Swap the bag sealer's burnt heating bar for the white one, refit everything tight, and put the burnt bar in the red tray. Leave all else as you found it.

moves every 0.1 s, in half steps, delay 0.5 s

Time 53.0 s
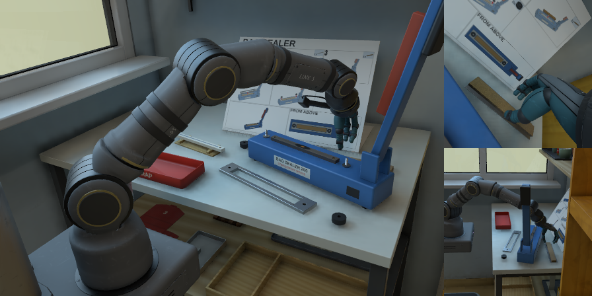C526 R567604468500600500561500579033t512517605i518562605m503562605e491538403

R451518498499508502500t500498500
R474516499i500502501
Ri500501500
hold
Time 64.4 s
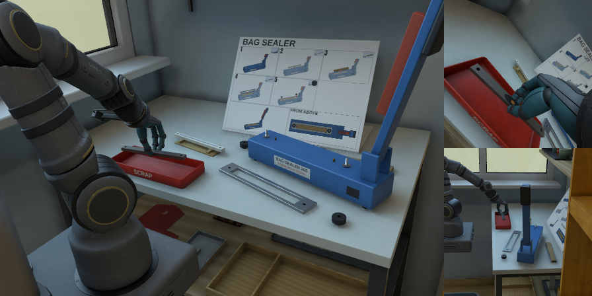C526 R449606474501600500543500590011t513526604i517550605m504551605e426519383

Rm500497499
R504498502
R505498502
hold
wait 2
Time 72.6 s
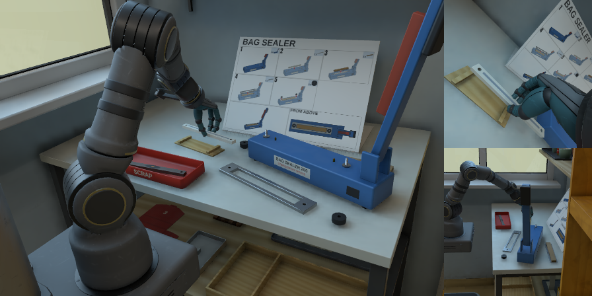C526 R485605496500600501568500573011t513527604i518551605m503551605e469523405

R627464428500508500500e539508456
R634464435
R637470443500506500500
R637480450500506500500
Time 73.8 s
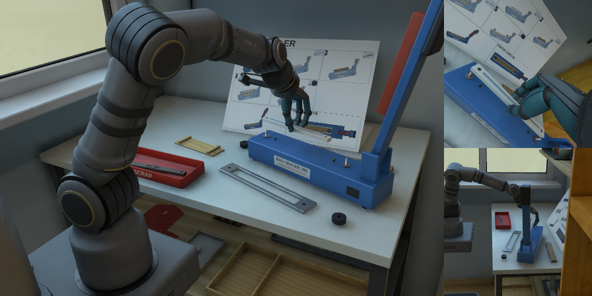C526 R539592462500600500575500566011t513527604i518551605m503551605e476524382

hold
hold
hold
R499504502
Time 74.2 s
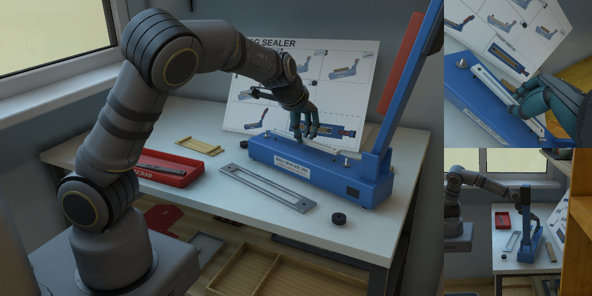C526 R543598461500600500575500566011t513527604i518551605m503551605e479526383

R499510502
R499516502
R500516500
R500514500
hold
R500506500
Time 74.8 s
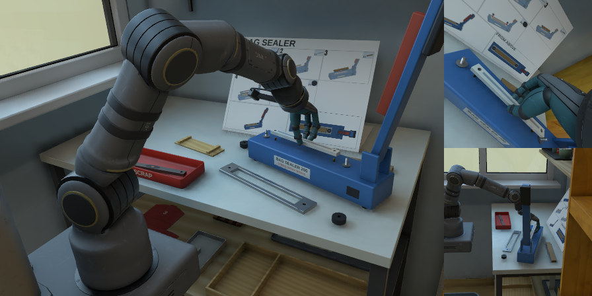C526 R543599461500600500575500566011t513527604i518551605m503551605e479526383

hold
hold
hold
hold
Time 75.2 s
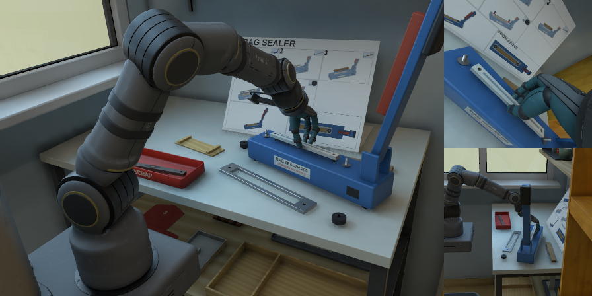C526 R543601461500600500575500566011t513527604i518551605m503551605e480526384

R502504501
R502508501500502500500
R502510501
Rt501510497i499493498m501496498
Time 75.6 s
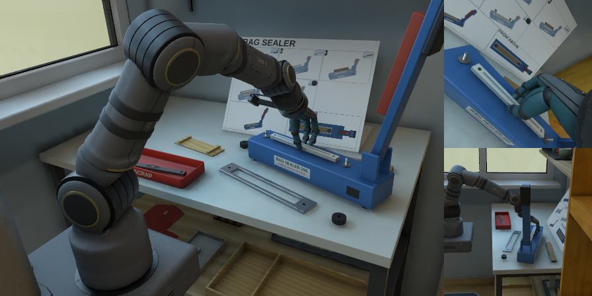C526 R542602461500600500575500566011t513527604i518551605m503551605e480526384

Rt500503499i500498499m500499499
Rt500499500i500501500m500501500
R500500500t500499500i500502500
R503494499i500501500
R506476501500498500500t500499500i500501500m500501500e503504488
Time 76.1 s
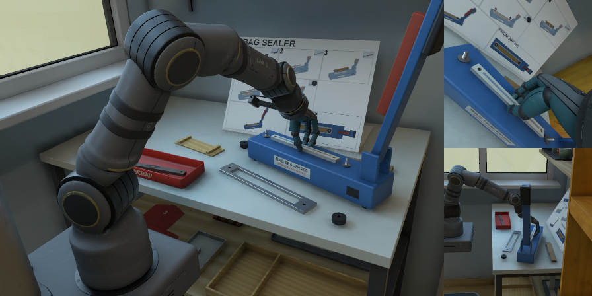C526 R543603461500600500576500566011t513527604i518551605m503551605e480526385

R518458504500496500500t500496500i500504500m500504500
R553458513500488500500t500489500i500510500m500511500
R590472519500480500500t500489500i500511500m500512500
R620498526500472500500t500492500m500509500
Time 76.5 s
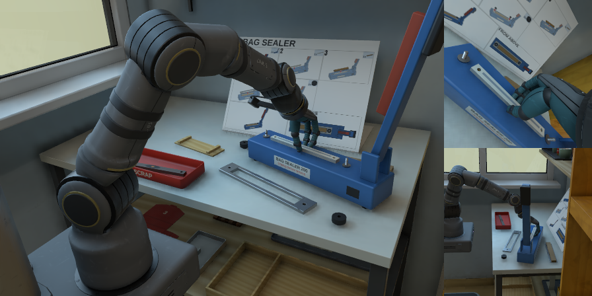C526 R543603461500600500576500565014t513526604i518552605m503552605e480526385

R631524526500470500500m500504500
R625548524500470500500
R607564520500474500500
R573570513500482500500
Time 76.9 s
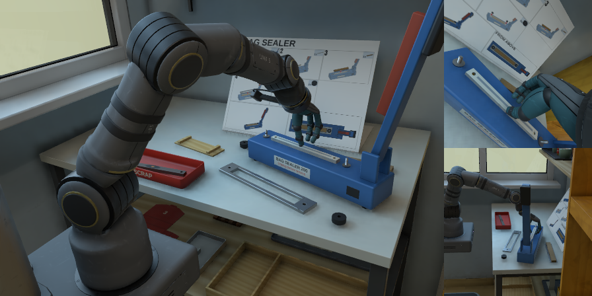C526 R545599462500600500574500567022t513522605i518556605m503556605e482528383

R539564506501490498500
R516544503
hold
hold
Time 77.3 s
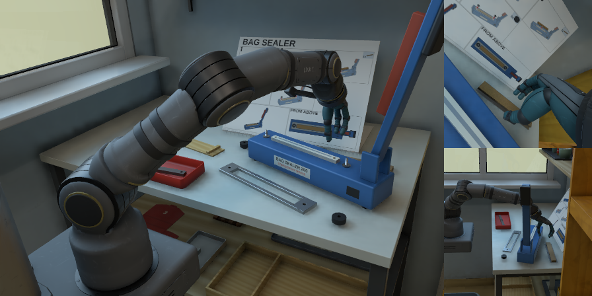C526 R564600466500600500563500578038t513514604i518564605m503565605e499544386

hold
hold
R499516502
R500530504
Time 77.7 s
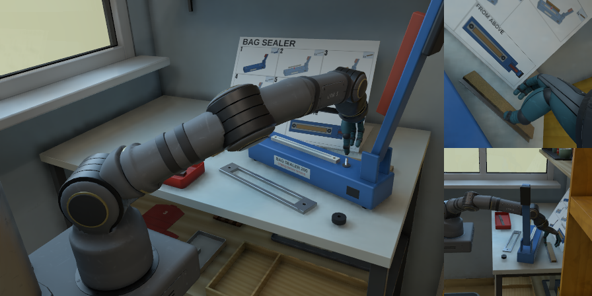C526 R573610468500600500557500583038t513514604i518564605m503565605e505555390

R500542504
R501540503t500504500i499497500m500497500
R499530502t500510500i499491500m500491500
R500518500t500513500i500488500m500488500
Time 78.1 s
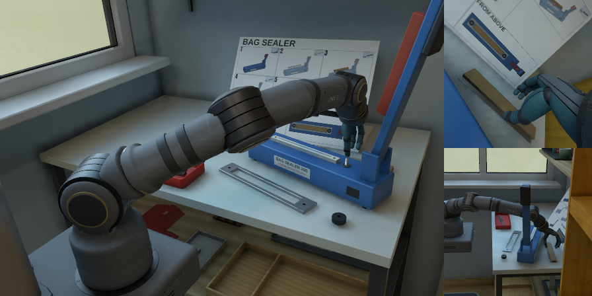C526 R574611468500600500556500583038t513514604i518564605m503565605e505556390

Rt500503500i500498500m500499500
Rt500507499i500497499m500498499
Rt500508497i500497498
Rt501511497i500494498m500495498
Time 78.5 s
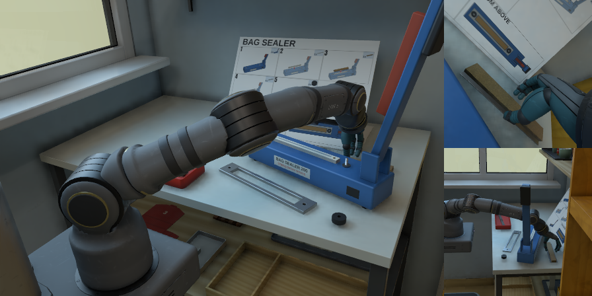C526 R574617468500600500556500583035t513515605i518563605m503564605e506558391

Rt501512497
Ri500493499
hold
hold
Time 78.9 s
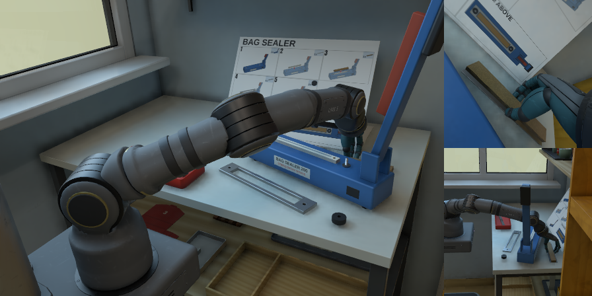C526 R574618468500600500556500583025t513520605i518557605m503559606e506558391

Rt501516496i499491497m500493498
R500500500t501518495i499490497
Rt501519495i499489497
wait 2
R500496500i500489497
R500482500e503500499
R499464502
R492438514500504500500
R478418530500508500500
R460406550500514500500
R443402558500516500500
R424406536500520500500
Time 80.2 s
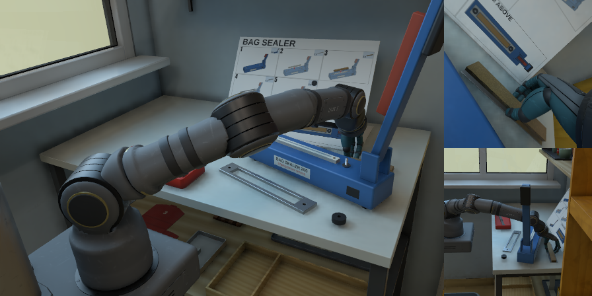C526 R574617468500600500556500583025t512521605i518557605m503559606e506558391

R411414502500520500500
R401436462500520500500e425400447
R398462434499520502500
R407500425499520502500
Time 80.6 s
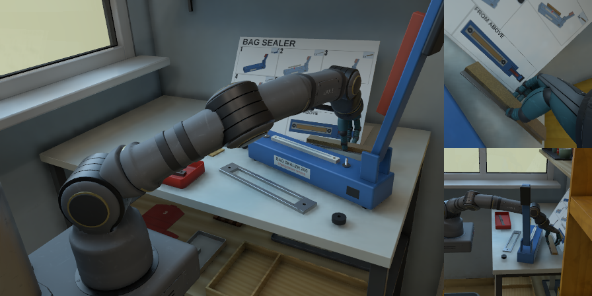C526 R571606472500600500559500581025t512521605i518557605m503560606e504553393

R420528429499518502500
R442544448
R465544467499508502500
R483530484
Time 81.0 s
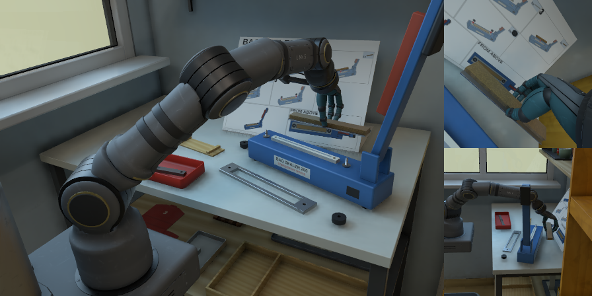C526 R558592475501600501567499574025t512521605i518557605m503560606e495539391

R493516492
R497506497499500502500
hold
hold
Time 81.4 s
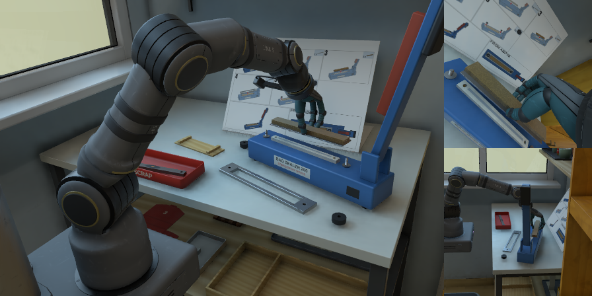C526 R545594464501600501574499567025t512521605i518557605m503560606e482527383

R502500501
hold
hold
R500502500498504499500
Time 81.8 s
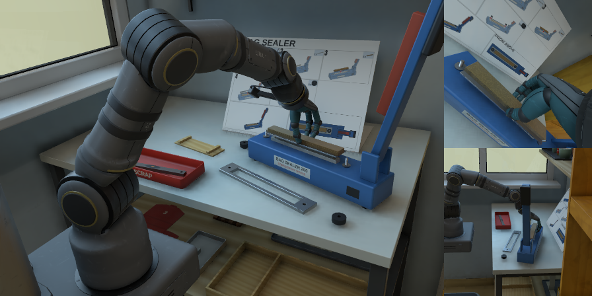C526 R543598462500600500575499566025t512521605i518557605m503560606e480526383

R500504500499506497500
R500510500499506497500
R500514500
R500516500498502499500
R500514500
R499512502
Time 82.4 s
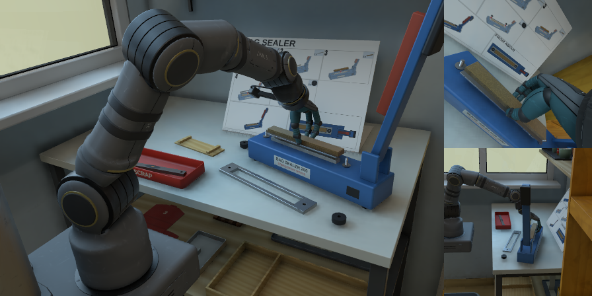C526 R543598462500600500576500565025t512521605i518557605m503560606e480526383

R500508500
hold
R500502500
hold
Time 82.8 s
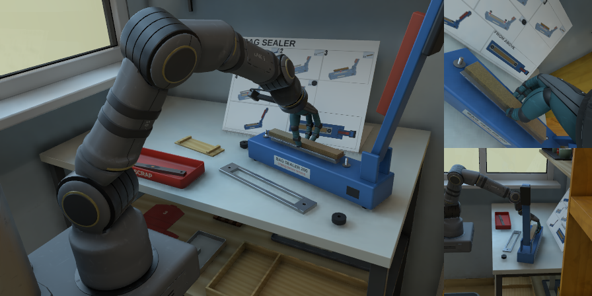C526 R543600461501600499577500563025t512521605i518557605m503560606e479526385

hold
hold
R500504500
R500508500
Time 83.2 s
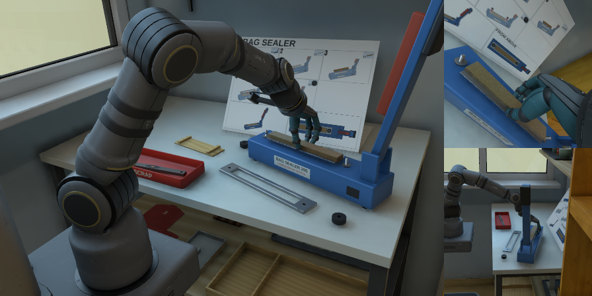C526 R543601462501600499577500563025t512521605i518557605m503560606e479526385

R500510500
hold
Rt502512497i500494498m501495498
Rt501502499i500502499m501501499
R502498501t501494500i500507500m500505500
R500494500t501498500i500503500m500500499
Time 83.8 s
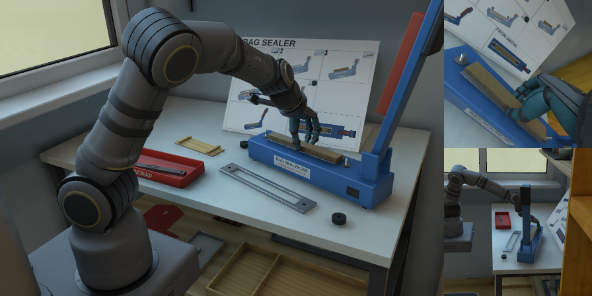C526 R543602461501600499577500563025t512521605i518557605m503560606e479526386

R498478499t501492500i500507500m500505500
R490462493t500489500i500510500m500509500
R466458478502500501500t500486500i500513500m500513500e456478476
R438466463502498501500t500490500e428468470
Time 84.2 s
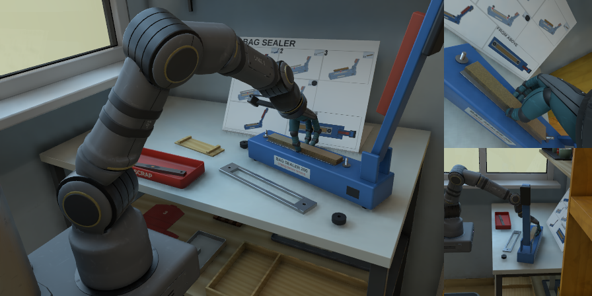C526 R543603461501600499577500563025t512521605i518557605m504560605e480526386

R420480453e407462473
R417494450499496502500e406468475
R416508449t500499500e424480459
R415524446e443494441
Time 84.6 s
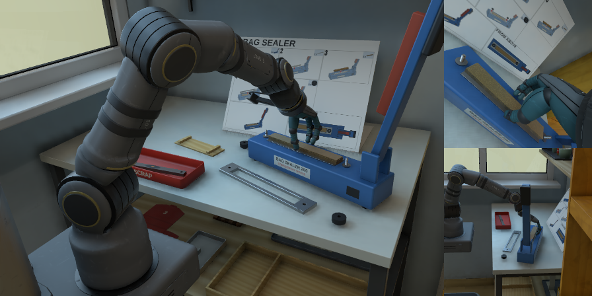C526 R542600461501600499577500563038t513514604i518565605m504565605e478525385

R418538448499498502500e456500441
R438560461499496502500e469498477
R463572479
R484570493
